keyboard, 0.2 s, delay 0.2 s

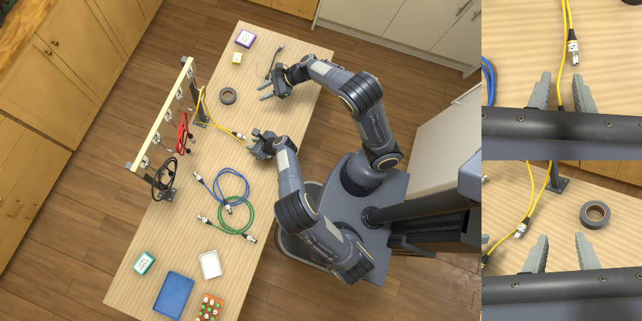R 77 1064 592, -76 64 -12, -15 0 99, 36. L 39 1141 403, -48 80 35, 58 0 81, 28. Base. Camera 1222, -1 96 28, 100 1 0

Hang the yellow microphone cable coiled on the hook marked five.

L> a9 f20 w5 l1
